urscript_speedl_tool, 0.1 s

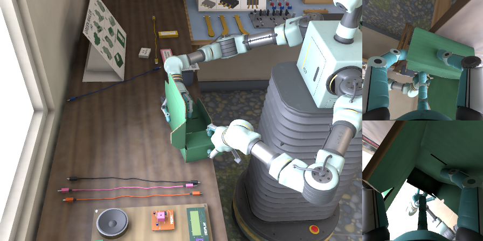R 32 1041 1108, 14 49 -86, 98 8 21, 79, tips 0 -48 147, 40 23 147, -41 24 147. L 161 1022 961, -22 78 59, -45 46 -77, 58, tips 0 40 146, 33 -19 146, -29 -17 145. Base. Camera 1892, 2 69 72, 100 -3 0

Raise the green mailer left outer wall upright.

speedl(in_tool([0.000, 0.000, 0.000, 0.00, 0.00, 0.00]), a=5) # right
rq_move(63) # right
set_thumb([0.000, 0.000, 0.000]) # right
set_index([0.000, 0.000, 0.000]) # right
set_middle([0.000, 0.000, 0.000]) # right
speedl(in_tool([0.016, 0.005, 0.021, -0.28, 0.69, -0.28]), a=5) # left
rq_move(176) # left
set_thumb([0.000, -0.020, -0.004]) # left
set_index([-0.022, 0.016, -0.006]) # left
set_middle([0.021, 0.011, -0.005]) # left
set_base([0.000, 0.000, 0.00])
